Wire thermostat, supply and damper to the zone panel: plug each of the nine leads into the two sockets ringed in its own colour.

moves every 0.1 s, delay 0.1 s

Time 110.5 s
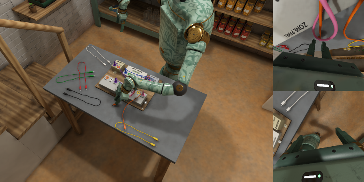C555 R469754580480598494467500594110e504695652 L468791428450585487525500403021e566739420

L499510500
L500506500500500500479
hold
hold
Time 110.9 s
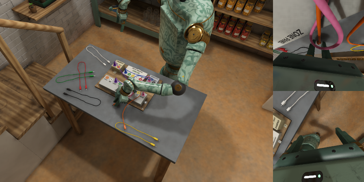C555 R469754580480598494467500594110e504695652 L467796427449585487525500403015e565740421

hold
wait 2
L501487500
L500471501500499499500
L499452502501495497500
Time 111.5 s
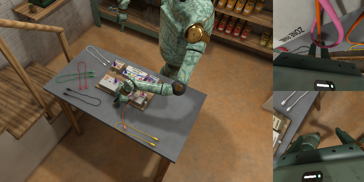C555 R469754580480598494467500594110e504695652 L467790427450585487525500403015e565738420

L498443506502489494500
L496444513504480490500
L494454521506473486500
L492466526508471485500
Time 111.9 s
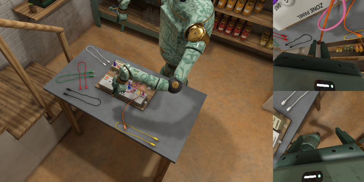C555 R469754580480598494467499594110e504695652 L465769432465592481549501413015e553730422

L490475530510470485500
L490483533512469487500
L489488536513470489500
L489492537514470490500
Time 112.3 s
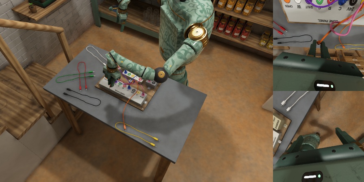C555 R469754580480598494467499594110e503695652 L461761446492599488582500442015e534721434

L489495537515470492500
L489498537516470494500
L489500537517470496500
L489502535517470498500
